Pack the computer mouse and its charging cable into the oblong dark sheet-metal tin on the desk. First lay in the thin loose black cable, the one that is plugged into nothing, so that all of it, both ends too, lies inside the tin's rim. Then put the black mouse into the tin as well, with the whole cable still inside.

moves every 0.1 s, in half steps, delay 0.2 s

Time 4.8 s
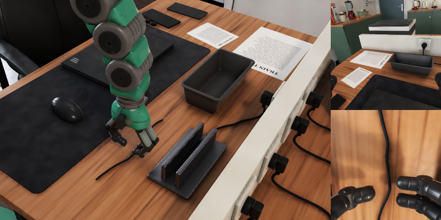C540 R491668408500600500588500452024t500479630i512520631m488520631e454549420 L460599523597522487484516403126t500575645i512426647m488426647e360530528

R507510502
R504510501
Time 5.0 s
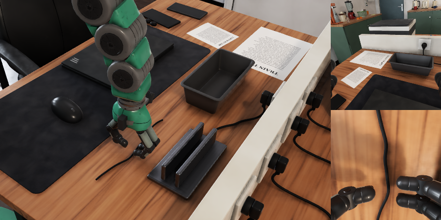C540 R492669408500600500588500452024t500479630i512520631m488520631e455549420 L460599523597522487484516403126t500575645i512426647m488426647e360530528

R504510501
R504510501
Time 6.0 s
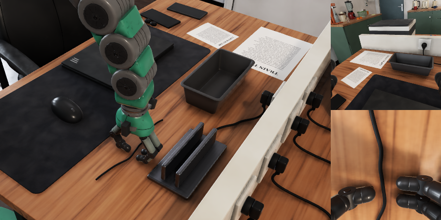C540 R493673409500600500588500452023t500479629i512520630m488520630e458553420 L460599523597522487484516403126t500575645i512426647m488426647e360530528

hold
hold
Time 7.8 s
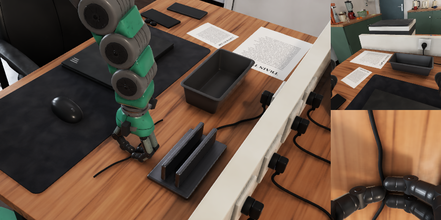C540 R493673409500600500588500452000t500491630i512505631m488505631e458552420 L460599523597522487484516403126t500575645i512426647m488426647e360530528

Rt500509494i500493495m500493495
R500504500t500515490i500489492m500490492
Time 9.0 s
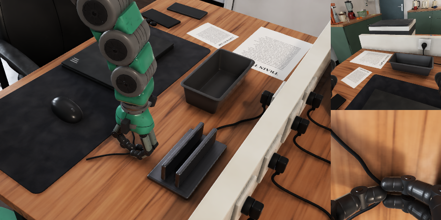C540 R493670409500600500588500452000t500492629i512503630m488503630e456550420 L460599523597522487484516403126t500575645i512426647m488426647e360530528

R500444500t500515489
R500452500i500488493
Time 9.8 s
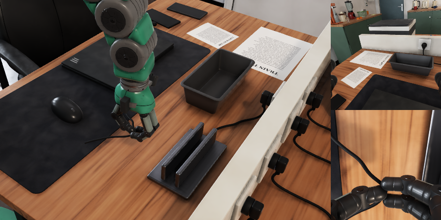C540 R493656409500600500588500452000t500493630i512503630m488503631e450541420 L460599523597522487484516403126t500575645i512426647m488426647e360530528

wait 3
R511486511500502497500
R525468523499504496500
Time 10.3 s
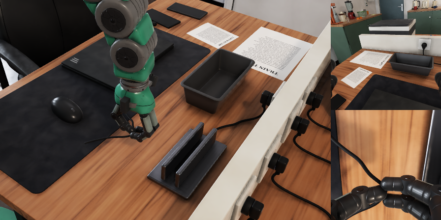C540 R493656409500600500588500452000t500493630i512503630m488503631e450541420 L460599523597522487484516403126t500575645i512426647m488426647e360530528

R540452539500506494500
R554446550502508490500
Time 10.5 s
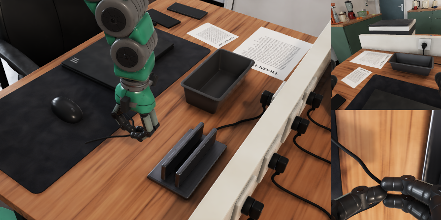C540 R495654410501600500587499451000t500493630i512503630m488503631e449540422 L460599523597522487484516403126t500575645i512426647m488426647e360530528

R569444559502508487500
R573450563502510487500
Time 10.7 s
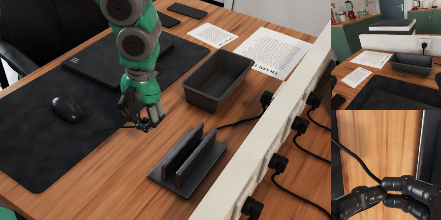C540 R500649415504600500586497449000t500492630i512503630m488503631e449539424 L460599523597522487484516403126t500575645i512426647m488426647e360530528

R575460569502510487500
R580468570503508489500
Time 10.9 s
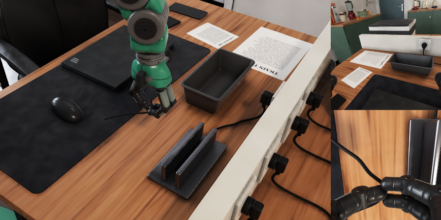C540 R507643421508600500584493447000t500492630i512502630m488503631e449538425 L460599523597522487484516403126t500575645i512426647m488426647e360530528

R581478572503508489500
R581486572504508487500
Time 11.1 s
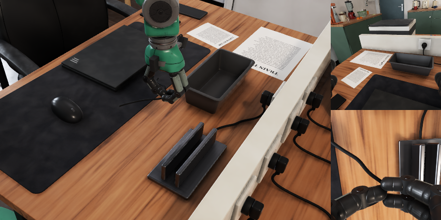C540 R515639429512599499582489444000t500492630i512502630m488503631e453540426 L460599523597522487484516403126t500575645i512426647m488426647e360530528

R577492570504508487500m500487491
R571498565504506490500
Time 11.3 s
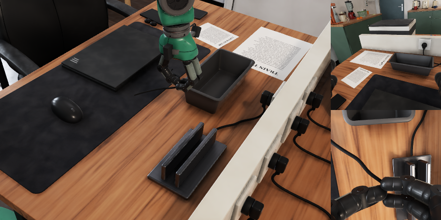C540 R524636436516599498580486441000t500493630i512502630m488503631e458543425 L460599523597522487484516403126t500575645i512426647m488426647e360530528

R571502565504506490500e561534499
R577504568504508490500t500516488e562532518
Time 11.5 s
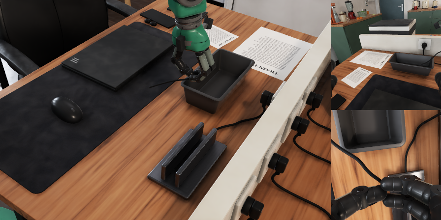C540 R532636444519598498577484439000t500493630i512502630m488503631e464547424 L460599523597522487484516403126t500575645i512426647m488426647e360530528

R577508570503508489500e560538533
R577508570503508489500i500488492e556544543
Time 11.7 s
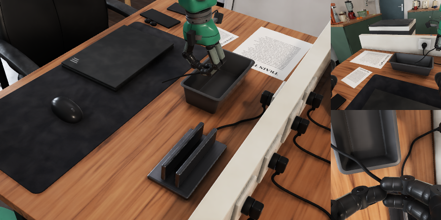C540 R539636450522597499575482437000t500493630i512502630m488503631e471550425 L460599523597522487484516403126t500575645i512426647m488426647e360530528

R568510565502506490500e548552543
R554508550502504490500
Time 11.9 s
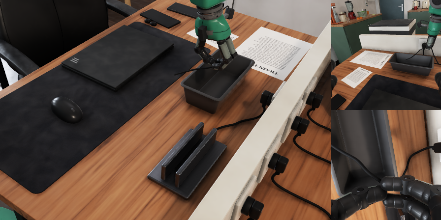C540 R548636457525597499573480434000t500493630i512502631m488503631e478555429 L460599522597522487484516403126t500575645i512426647m488426647e360530528

R536504532500504492500
R518506513
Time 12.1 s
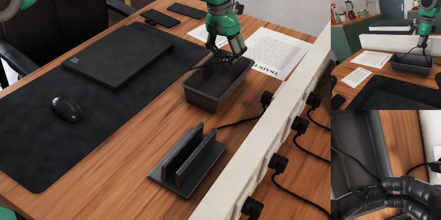C540 R555636464528596499571478433000t500493630i512502631m488503631e482562433 L460599523597522487484516403126t500575645i512426647m488426647e360530528

L500500500
hold
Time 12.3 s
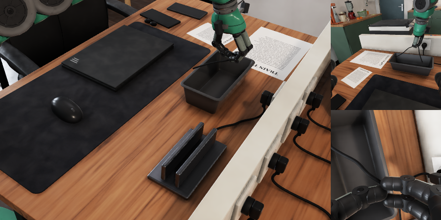C540 R558637467530595498569477432000t500493630i512502631m488503631e484565434 L460599523597522487484516403126t500575645i512426647m488426647e360530528

R499502501
hold
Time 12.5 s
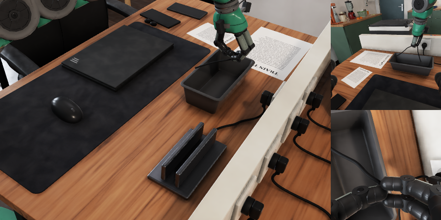C540 R558637467531595498569476432000t500493630i512502631m488503631e483565434 L460599523597522487484516403126t500575645i512426647m488426647e360530528

hold
hold
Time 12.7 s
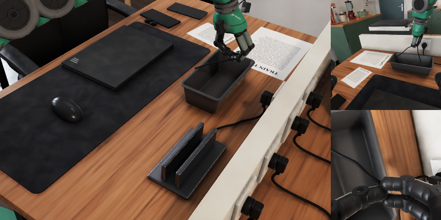C540 R558637467531595498569476432000t500493630i512502631m488503631e483565434 L460599523597522487484516403126t500575645i512426647m488426647e360530528

hold
R494520500
R490540498
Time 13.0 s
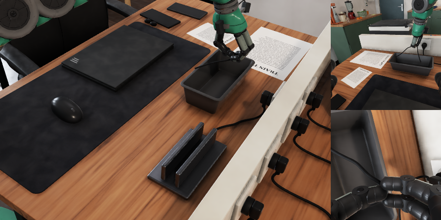C540 R558637467531595498569476432000t500493630i512502631m488503631e483565434 L460599523597522487484516403126t500575645i512426647m488426647e360530528

R490552501
R493554507
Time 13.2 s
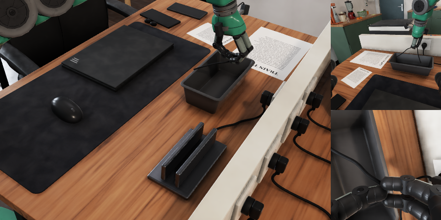C540 R557642467531595498569476432000t500493630i512502631m488503631e483565435 L460599523597522487484516403126t500575645i512426647m488426647e360530528

R488552514
R483544517
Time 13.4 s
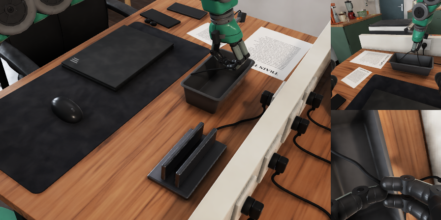C540 R556648468531595498569476432000t500493630i512502631m488503631e483567436 L460599523597522487484516403126t500575645i512426647m488426647e360530528

R481534515
R483528511
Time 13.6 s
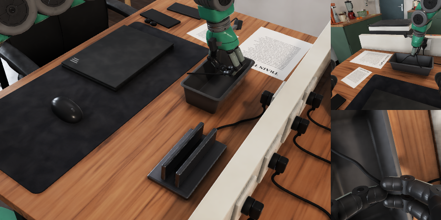C540 R554652469531595498569476432000t500493630i512502631m488503631e482569437 L460599523597522487484516403126t500575645i512426647m488426647e360530528

R483526508501500501500
R487522510
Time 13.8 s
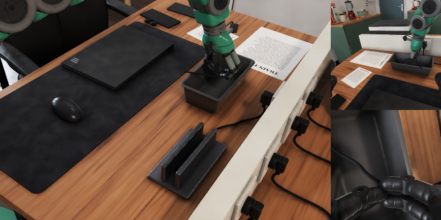C540 R552656471531595498569476432000t500493630i512502631m488503631e481570439 L460599523597522487484516403126t500575645i512426647m488426647e360530528

R494512506
R497504503
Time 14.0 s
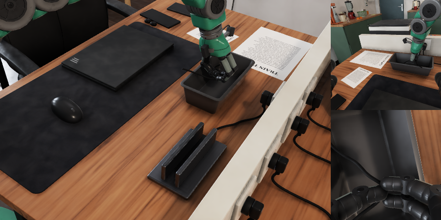C540 R551658471530595499569477432000t500493630i512502631m488503631e480570439 L460599523597522487484516403126t500575645i512426647m488426647e360530528

R500500500
hold
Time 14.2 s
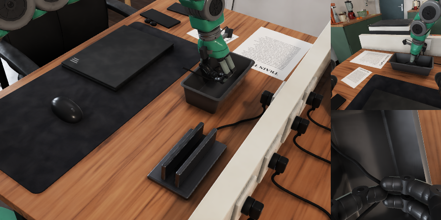C540 R551659472530595499569477432000t500493630i512502631m488503631e480571440 L460599523597522487484516403126t500575645i512426647m488426647e360530528

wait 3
R501498499
hold
R500500500
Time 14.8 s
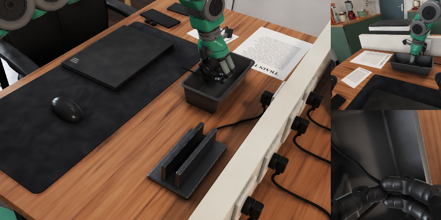C540 R551659472530595499569477432000t500493630i512502631m488503631e480571439 L460599523597522487484516403126t500575645i512426647m488426647e360530528

hold
hold
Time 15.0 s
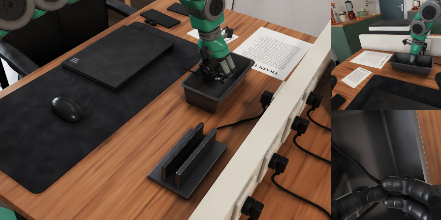C540 R551659472530595499569477432000t500493630i512502631m488503631e480571439 L460599523597522487484516403126t500575645i512426647m488426647e360530528

Rt500513489i500490492m500489492
Rt500505494i500499496m500498496
Rt500494498i500509499m500509499
Rt500490500i500513500m500512500
Rt500489501i500514501m500513501
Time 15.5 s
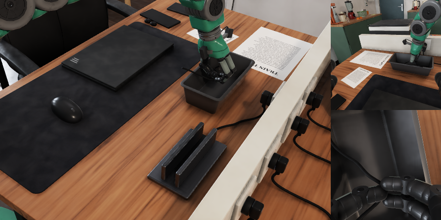C540 R551659472530595499569477432000t500493629i512503630m488504630e480571439 L460599523597522487484516403126t500575645i512426647m488426647e360530528

Rt500494501i500508501m500507501
Ri500503500
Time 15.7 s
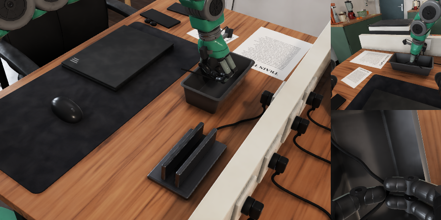C540 R551659472530595499569477432007t500487629i512511630m488511630e480571440 L460599523597522487484516403126t500575645i512426647m488426647e360530528

hold
R500494500
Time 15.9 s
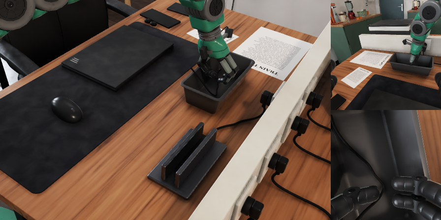C540 R551659472530595499569477432015t500483629i512516631m488516630e480571440 L460599523597522487484516403126t500575645i512426647m488426647e360530528

R497484500
R494470500
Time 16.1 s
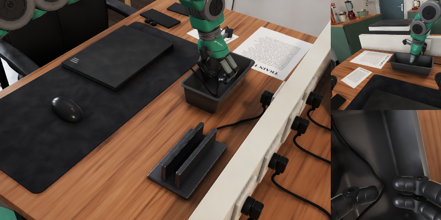C540 R551658472530595499569477432016t500483629i512516631m488516630e480570439 L460599523597522487484516403126t500575645i512426647m488426647e360530528

R490456501
R484442501
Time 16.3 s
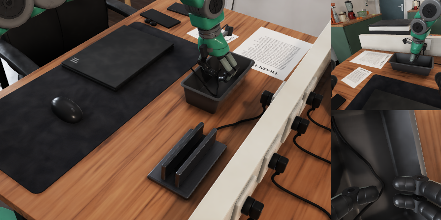C540 R550655472531595499569477432016t500483629i512516631m488516630e479568439 L460599523597522487484516403126t500575645i512426647m488426647e360530528

R482426501e477452497
R480420500501498499500e469446488
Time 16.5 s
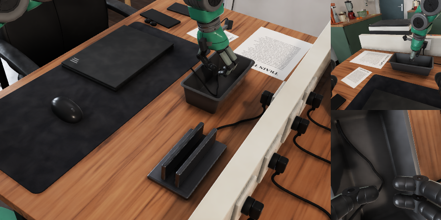C540 R549649472531595499569477431016t500483629i512516631m488516630e477563440 L460599523597522487483516403126t500575645i512426647m488426647e360530528

R475428494506496494500e455436488
R465444490509496492500e439430495
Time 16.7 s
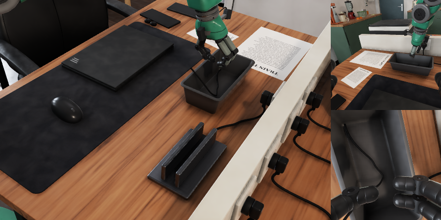C540 R547640472532595500569477432016t500483629i512516631m488516630e473557439 L460599523597522487483516403126t500575645i512426647m488426647e360530528

R459458490510498490500
R454474487510498490500
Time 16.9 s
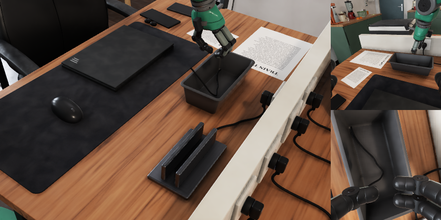C540 R543634471535594504570477432016t500483629i512516631m488516630e467549438 L460599523597522487483516403126t500575645i512426647m488426647e360530528

R451480487510496490500
R449480485510496487500
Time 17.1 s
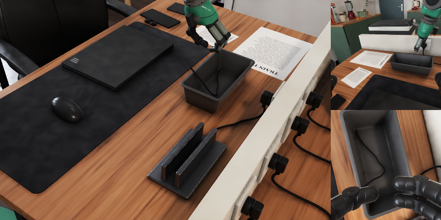C540 R538631470539592508569477432016t500483629i512516630m488516630e459543439 L460599523597522487483516403126t500575645i512426647m488426647e360530528

R449480485512496486500
R452486488510496487500
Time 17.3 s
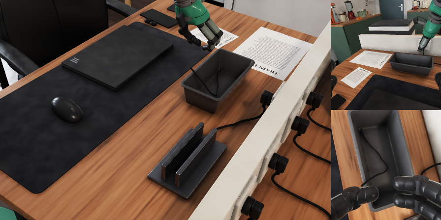C540 R533629468543589513569477432016t500483629i512516630m488516631e451537439 L460599523597522487483516403126t500575645i512426647m488426647e360530528

R461488491507498490500
R476494495504498496500
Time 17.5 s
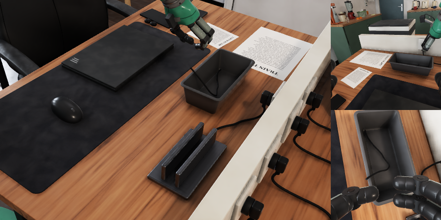C540 R528627467547586518569476432016t500483629i512516630m488516631e445532437 L460599523597522487483516403126t500575645i512426647m488426647e360530528

R490498498501500499500
hold
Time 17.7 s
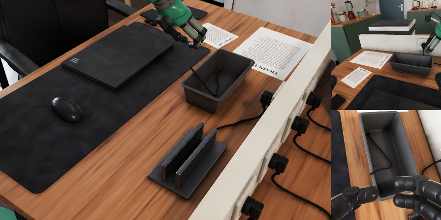C540 R525626466549585520569476432016t500483629i512516630m488516631e443530436 L460599523597522487483516403126t500575645i512426647m488426647e360530528

hold
hold
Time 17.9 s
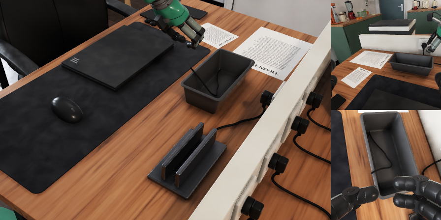C540 R525626466549585520569476432016t500483629i512516630m488516631e442530436 L460599523597522487484516403126t500575645i512426647m488426647e360530528

R501504504501508501500
R503508509501516501500
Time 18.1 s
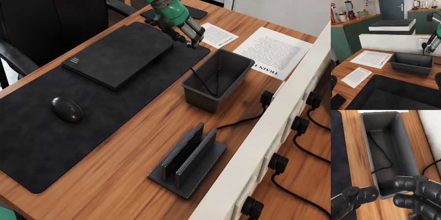C540 R525626466549585520569476432016t500483629i512516630m488516631e442530436 L460599523597522487484516403126t500575645i512426647m488426647e360530528

R504512513503524503500
R507514516504530504500
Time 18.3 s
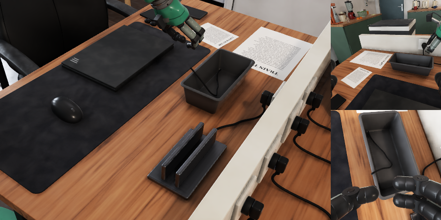C540 R525627467550585518565477428016t500483629i512516630m488516631e441532439 L460599523597522487484516403126t500575645i512426647m488426647e360530528

R508518517506534503500
R507518518506534503500
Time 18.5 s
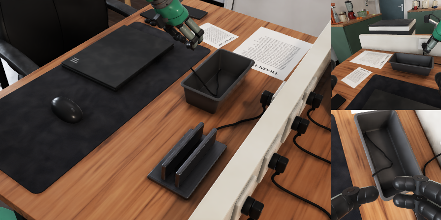C540 R526629468550586513557479421016t500483629i512516630m488516631e440535443 L460599523597522487484516403126t500575645i512426647m488426647e360530528

R505518517507534504500
R505520517506534506500
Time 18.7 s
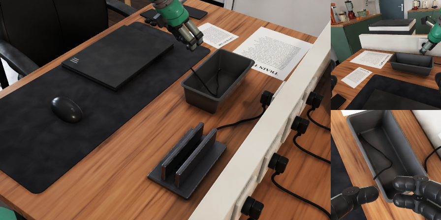C540 R527631470550586508547481414016t500483629i512516630m488516631e439540447 L460599523597522487484516403126t500575645i512426647m488426647e360530528

R505520517506536506500
R507520518507534504500
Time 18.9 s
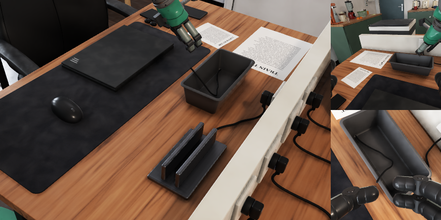C540 R527633472550587503535483408016t500483629i512516630m488516631e440544449 L460599523597522487484516403126t500575645i512426647m488426647e360530528

R508522517507534504500e532524505
R508520517506534506500
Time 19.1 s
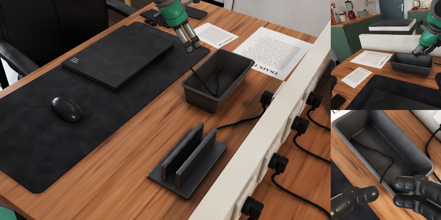C540 R528635474549587499523486404016t500483629i512516630m488516631e442548449 L460599523597522487484516403126t500575645i512426647m488426647e360530528

R508518520507534504500
R507522513506534506500 L500500500
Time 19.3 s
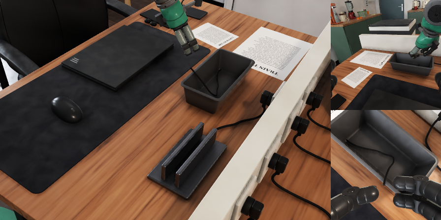C540 R528637476546588494511488401016t500483629i512516630m488516631e446550450 L460599523597522487484516403126t500575645i512426647m488426647e360530528

R507520513506534506500
R510522510506534503500
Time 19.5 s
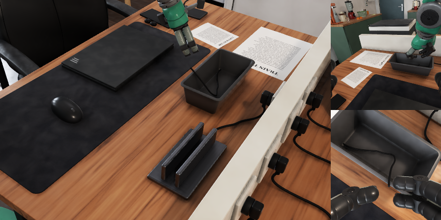C540 R529639477544589490498490401016t500483629i512516630m488516631e451553450 L460599523597522487484516403126t500575645i512426647m488426647e360530528

R508522509506536503500
R506522506506536506500
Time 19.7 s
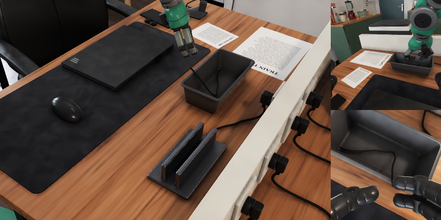C540 R530641478541590486485492401016t500483629i512516630m488516631e455557450 L460599523597522487484516403126t500575645i512426647m488426647e360530528

R507520504506534506500
R506522500504532504500
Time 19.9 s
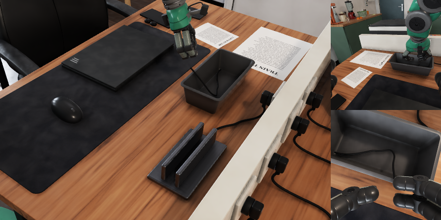C540 R531644479537591483472493404016t500483629i512516630m488516631e460560451 L460599523597522487484516403126t500575645i512426647m488426647e360530528

R506518500504526501500
R503514500503520503500
